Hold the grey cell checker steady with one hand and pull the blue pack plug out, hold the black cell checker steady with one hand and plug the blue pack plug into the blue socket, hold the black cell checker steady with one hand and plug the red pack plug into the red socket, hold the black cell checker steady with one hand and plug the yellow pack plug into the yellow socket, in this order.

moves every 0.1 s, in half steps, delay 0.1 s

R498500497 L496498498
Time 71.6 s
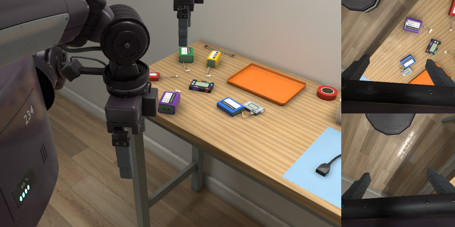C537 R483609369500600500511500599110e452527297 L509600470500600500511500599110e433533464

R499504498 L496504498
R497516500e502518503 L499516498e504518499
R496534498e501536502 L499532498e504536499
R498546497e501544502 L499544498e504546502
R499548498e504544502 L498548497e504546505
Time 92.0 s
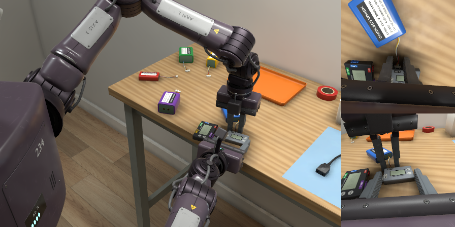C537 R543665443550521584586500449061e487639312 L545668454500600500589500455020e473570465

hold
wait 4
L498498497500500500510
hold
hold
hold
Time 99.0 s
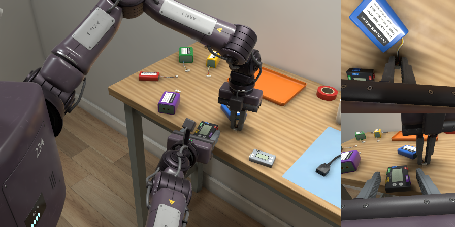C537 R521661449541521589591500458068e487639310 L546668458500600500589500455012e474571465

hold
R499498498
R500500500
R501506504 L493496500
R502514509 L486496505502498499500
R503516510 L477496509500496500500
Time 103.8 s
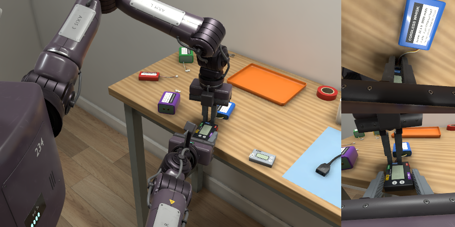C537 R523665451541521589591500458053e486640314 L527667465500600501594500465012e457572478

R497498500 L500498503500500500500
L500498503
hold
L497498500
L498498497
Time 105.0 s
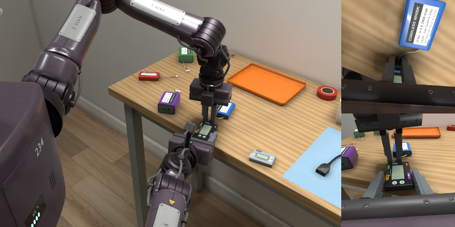C537 R523665451541521589591500458053e486640314 L527667465500600500594500465012e456572478

hold
hold
L497492500
L496484501
L490472507500494500500
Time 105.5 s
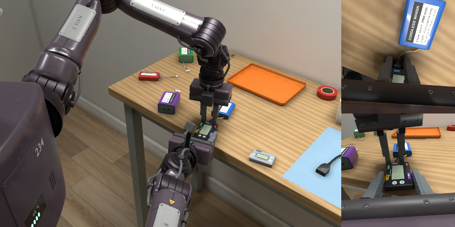C537 R523665452541521589591500458053e486640314 L527667465500600500594500465022e456571477

L483462520500484500534
L466456542500466500500e461484504
L450456564500448500500e444472499
L438462581500436500500e438470496
L430470591500428500500e438482501
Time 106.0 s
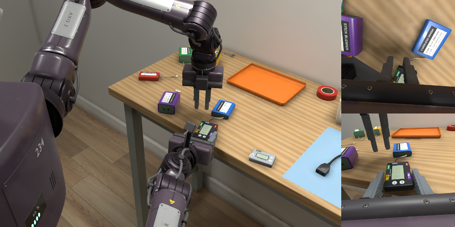C537 R523665452541521589591500458053e486640314 L518656476500600500600500496030e443566478

L427482596501424502500e444494504
L425492597501424502500e453494500
L426498599501424502500e460500502
L426502599501422502500e464510509
L427508596500422500500e471516511
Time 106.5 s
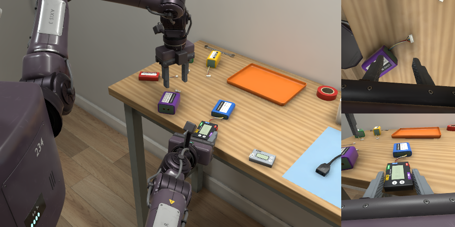C537 R522665452541521589591500458053e486640314 L501653501500600500582500557056e430565479

L428512595500424500500e477520512
L432512590501428502500e490512507
L438512581501436502500e502504503
L452508560503454500500
L468506538503470500500
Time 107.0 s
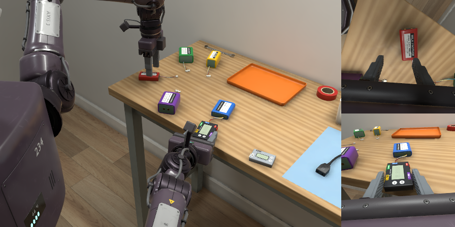C537 R522665452541521589591500458053e486640314 L482657526500600499526501597056e423568481

L486502518500486500500
L495500504500496500500
hold
hold
L502508496
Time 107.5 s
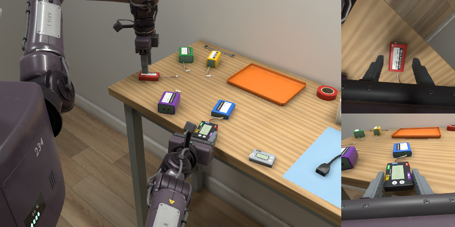C537 R523665452541521589591500458053e486640314 L478658532500600500512500599056e423570481

L506520495
L506532495
L504538495
L499532496
L499520498
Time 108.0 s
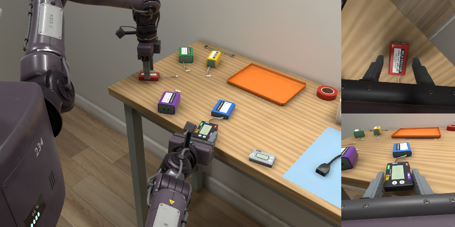C537 R523665452541521589591500458053e486640314 L480666531500600500512500599056e424574484

hold
hold
L498498497501502502469
hold
L498498497500500500500
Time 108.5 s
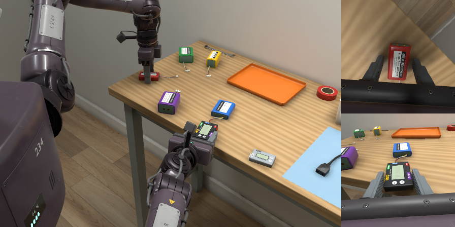C537 R523665452541521589591500458053e486640314 L480667531500600500513500599056e424574484

L497498500
L497498500
hold
hold
hold
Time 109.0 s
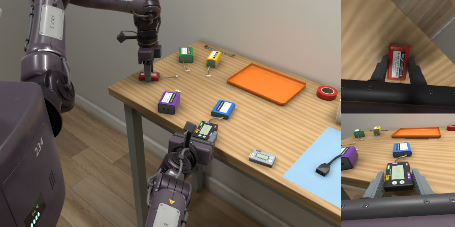C537 R523665452541521589591500458053e486640314 L480667531500600500512500599037e424574484

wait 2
L498490497
L499480496
L507470492500510500500
L519462486500522500500
L540464473502542499500
L559470462500562500500
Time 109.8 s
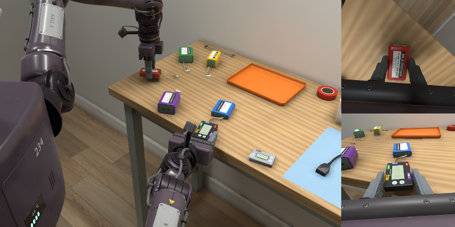C537 R523665452541521589591500458053e486640314 L483661529500600500524500597037e427570482

L573478451500578500500
L582482447499588498500e563478481
L583484441499592498500e567474473
L582484440499592498500
L580484436500590497500
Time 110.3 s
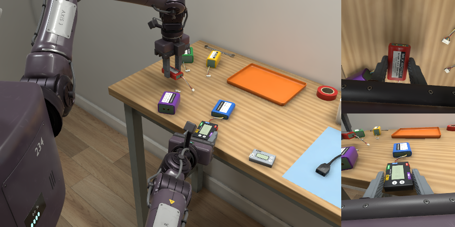C537 R523665452541520589591500458053e486640314 L505656515499600500586501551037e443564476

L577484436500590497500
L572486432500592500500
L567488429500592500500e552498476
L564490425499592498500e544514492
L561492425499590498500e544516492
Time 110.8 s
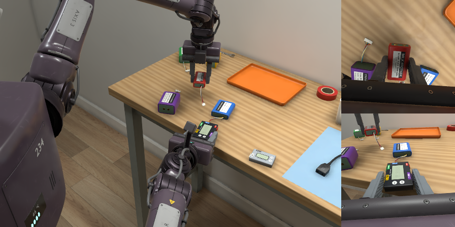C537 R523665451541521589591500458053e486640314 L526653497499600501594501466037e456561469

L555496420499590498500e546516488
L553496416499592498500e545516484
L550498413500592500500e547520486
L546500411500592500500e549520482
L542502409499592498500e545516477
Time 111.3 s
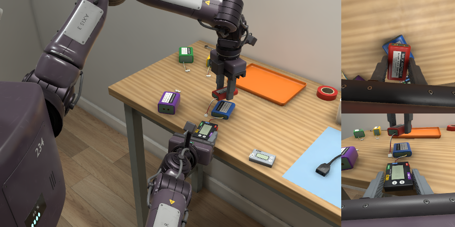C537 R523665452541521589591500458053e486640314 L541653477500600500542501409037e466564466

L539502404499592498500e546516471
L538502403500592500500e548516467
L534504405500588500500e548516464
L530514416499578498500e543514464
L522524432499564498500e539522472
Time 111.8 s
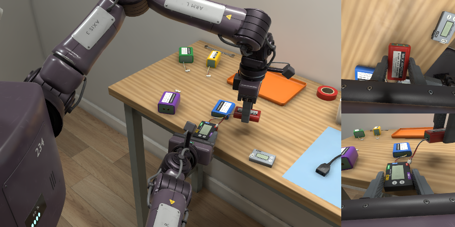C537 R523665452541521589591500458053e486640314 L552655451500600501458500409037e477568458

L512534456500540500500e531526485
L506540478500520500500
L501536492499508498500
L498528497
L496518498
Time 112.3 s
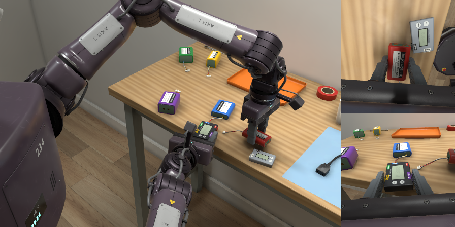C537 R523665452541521589591500458053e486640314 L556665441500600500429500429037e484573456

L497508500500500500519
L499502498
hold
hold
hold
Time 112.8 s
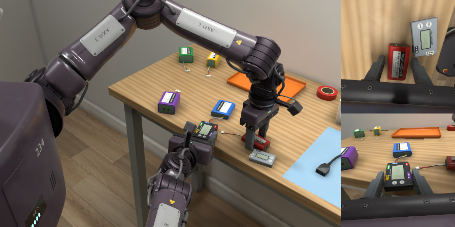C537 R523665452541521589591500458053e486640314 L556668441500600500429500429056e484574456

hold
L497492500
L494486499
L490478503500494500500
L482474509500488500460
L463478520500476500500
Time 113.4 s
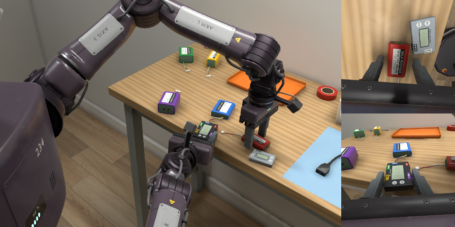C537 R523665452541521589591500458053e486640314 L556665441500600500431500428056e483573456

L447486532500462500500
L438500541500454500500
L437512539501456502500
L450518530501466502500
L467514517500478500500
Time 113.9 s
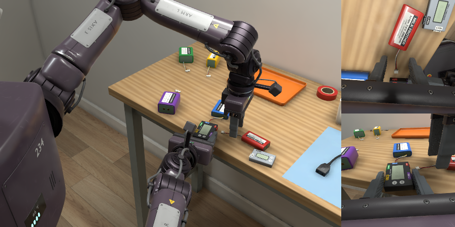C537 R522665452541521589591500458053e486640314 L542664450500600500459500409035e472573469

L485506506500490500500
hold
hold
L497502500500500497500
L497506500498502494500
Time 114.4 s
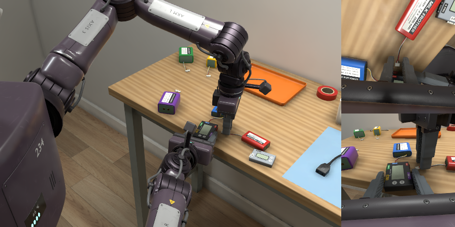C537 R523665451541521589591500458053e486640314 L538666452500600500468500405016e469575473

L499508498497502492500
L500506497500502493500e495516514
L498504497499502496500
hold
hold
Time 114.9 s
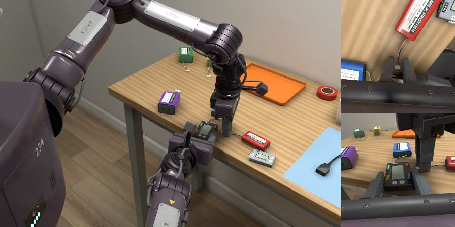C537 R523665452541521589591500458053e486640314 L539668452505600498467500406016e466578476

L499498498500500500497
L499498498500500500496
hold
hold
hold
